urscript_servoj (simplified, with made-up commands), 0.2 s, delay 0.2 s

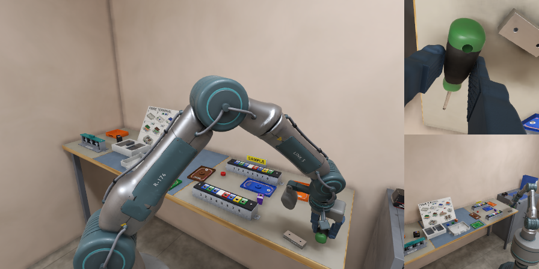R joints 57 33 98 23 35 -59, 419 -502 63, 34 -10 -94, 28 96 0, 32. Torso joints 119. Base. Camera -278 -348 597, 89 33 -32, 34 -94 0
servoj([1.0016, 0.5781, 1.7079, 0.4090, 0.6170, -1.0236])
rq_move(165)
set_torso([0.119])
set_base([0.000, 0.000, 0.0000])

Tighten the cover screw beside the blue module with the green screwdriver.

servoj([0.9868, 0.5213, 1.6129, 0.2735, 0.7951, -0.9788])
rq_move(255)
set_base([0.000, 0.000, -0.0001])
